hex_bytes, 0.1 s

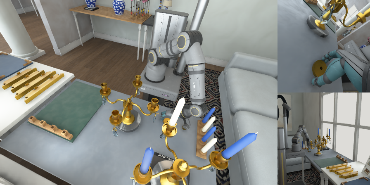R 217 653 431, 0 100 0, -82 0 58, 62, tips 13 2 105, 20 76 106, 6 76 105. Base. Camera 656, 5 70 71, 100 -7 0

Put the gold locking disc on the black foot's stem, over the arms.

80080080080080080056280080D8008007F18008007F3800800800800
